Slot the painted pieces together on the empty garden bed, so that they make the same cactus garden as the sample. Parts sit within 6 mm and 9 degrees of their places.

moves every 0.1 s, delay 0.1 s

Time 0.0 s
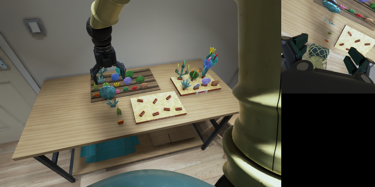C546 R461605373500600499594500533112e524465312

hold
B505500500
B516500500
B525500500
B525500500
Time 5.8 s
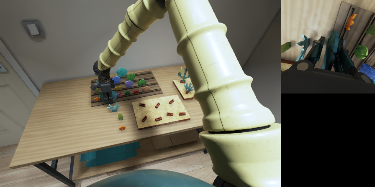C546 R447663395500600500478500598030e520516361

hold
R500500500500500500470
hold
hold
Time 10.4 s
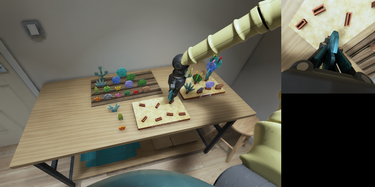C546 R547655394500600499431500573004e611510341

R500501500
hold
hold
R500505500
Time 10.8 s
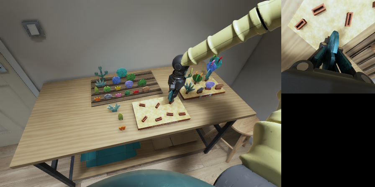C546 R547655394499600499431500573004e612510341

R500510500
R500508500
hold
hold
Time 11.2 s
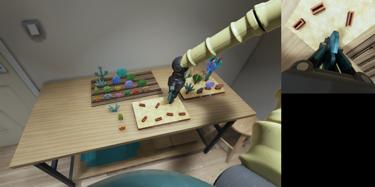C545 R547658395499600500431500573004e610511343

R500501499500500500512
hold
hold
hold
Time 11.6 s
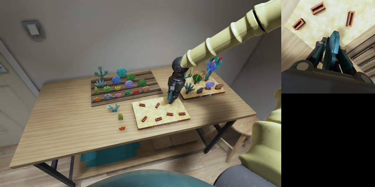C546 R547658394499600499431500573018e610511343

hold
hold
R500500500
hold
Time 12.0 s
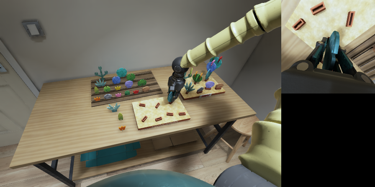C546 R547658394499600499431500573018e610511343

hold
R499495500e503500498
R499490500e505498495
R500480499e507493490
R499469499e509488484
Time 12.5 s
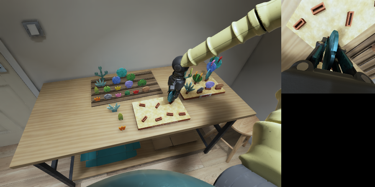C546 R547655394499600499431500573018e613510340

R499454500e512483476
R498447501e512481474
R489460507500501500500e500486488
R478479517500503499505e483493507
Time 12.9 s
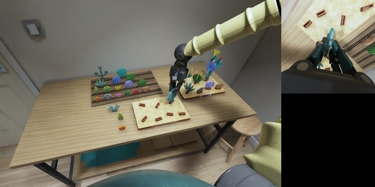C545 R545634396499600500432499573018e616503332

R466495527499506499500e467498523
R457502533499508500510e457501531
R453505535500509500500e452504534
R452507536501510500500
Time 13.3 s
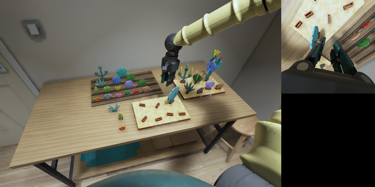C546 R529634409500600499440501580028e598503344

R456508534501510501500
R460508531501509501500
R461508530501509501500
R460508530501510500500
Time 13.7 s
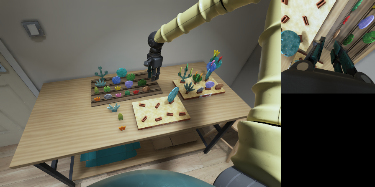C546 R513637421500600499451501587028e578507355

R457509532501510500500e458518521
R455509534501510501500
R457510533501510501500
R459510532501509500500
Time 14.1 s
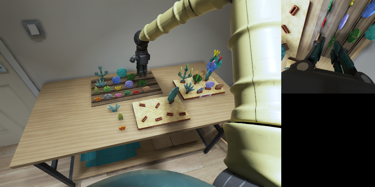C546 R492641437500600499466501594028e559516364

R463510528501507500500
R468509523502505501500
R478508517502504501500
R486508512501503500500
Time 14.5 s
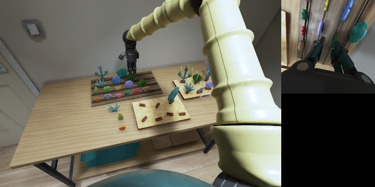C546 R479645447500600499474501596028e545525369

R493506507
R496503503
R499501501
hold
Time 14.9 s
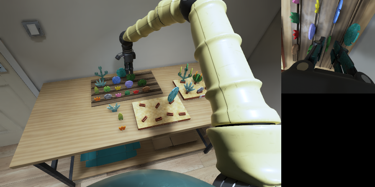C546 R476648449500600500476500597028e542528370

hold
hold
hold
hold
hold
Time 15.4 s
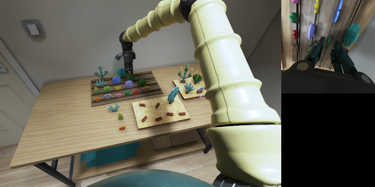C546 R476648449500600500476500597028e542528370

R505505501
R509512503
R507522503
R503529501e501519507
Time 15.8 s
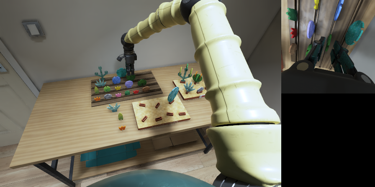C546 R479655450500600500476500597028e543531372

R500529500e500518506
R500524499
R499515499
R499510499
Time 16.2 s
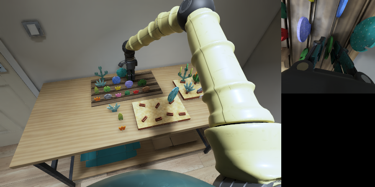C546 R479664450500600500476500597028e542537374

R499504500
R500501500
hold
R500500500500499501472
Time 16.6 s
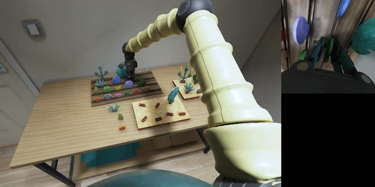C546 R479665450500600500475500597028e542538374

hold
R500500499500500500500
R500499499
hold
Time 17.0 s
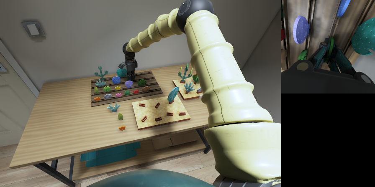C546 R479665450499600500475500597004e542538374

hold
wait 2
R499496500
R499491500
R500484499
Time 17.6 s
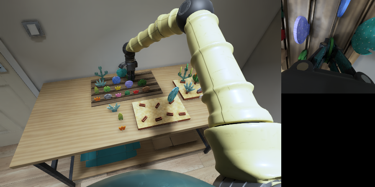C546 R479663450499600500475500597004e543537374

R501476497500498500500
R504469493500495500500
R508465487500493500500
R514467477500491500500
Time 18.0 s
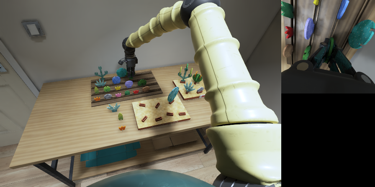C546 R481651447499600500469499595004e547527370

R520474468499489500500
R524484461499488499500e535474485
R527493457499486499500
R528501455499485500500
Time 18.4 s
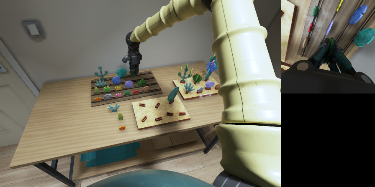C546 R489643434499600501454499589004e562515363

R528505455499485500500
R526507456499486499500
R525507458499486499500
R527508457499486500500e530492487
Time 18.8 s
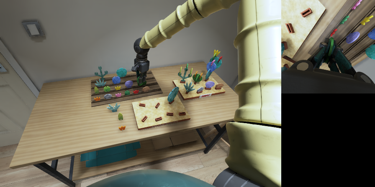C546 R501645414499600501436499577004e574508357

R529509454499486500500e532493486
R528509454499486499500e528493486
R525509458500488499500
R521509464500491499500
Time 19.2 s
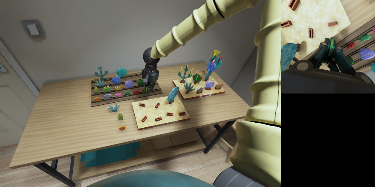C546 R513649395499600500421499561004e586504351

R518508469499493500500
R514508477499495500500
R510507485499496500500
R504505492e504502500
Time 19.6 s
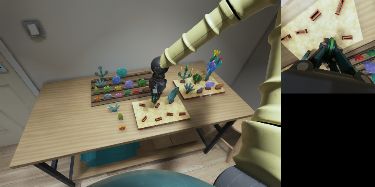C546 R520653383499600500415499553004e590503348

R501503496e501502502
Re500501501
R500501500
R500500500
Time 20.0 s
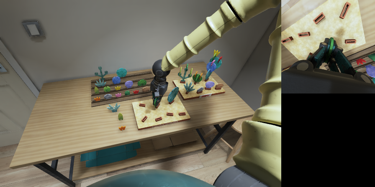C546 R521654381499600499415500552004e591504348

hold
hold
hold
hold
R503500506
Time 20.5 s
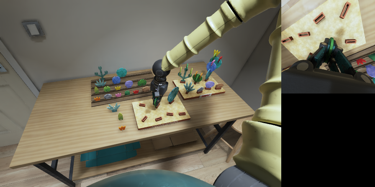C546 R521654381499600499415500552004e591503348

R507502512
R507506512
R505510509501501500500
R501510504
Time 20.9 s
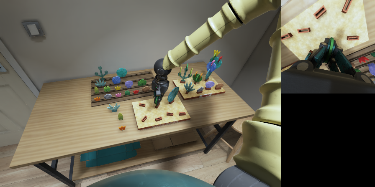C546 R524657386499600500415499553004e592506349

R499507500
R500503499
R500501500
hold
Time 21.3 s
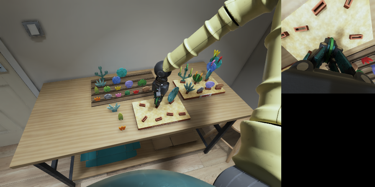C546 R524659386499600500415499553004e591507351

hold
R500505500e500504503
R500509500e498507506
R500507500
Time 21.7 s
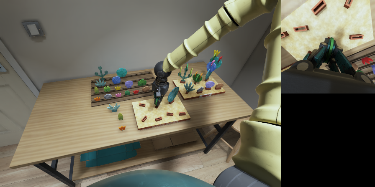C545 R524660387499600500415499553004e591509352

hold
hold
R500500500500499500512
hold
